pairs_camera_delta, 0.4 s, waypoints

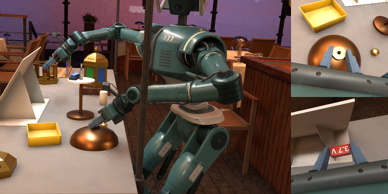R -486 -150 1745, -77 64 1, -20 -25 95, 51. L -178 94 1283, -73 49 48, 43 -21 88, 31. Base. Camera 485, 6 -97 -24

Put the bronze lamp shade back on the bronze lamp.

R: position x=+0 y=+1 z=+0 grip=-10 | L: position x=+1 y=-19 z=-5 rotation rx=+0.0 ry=+0.0 rz=+0.0 grip=-31 | base forward=+0 left=+0 turn_left=+0.0
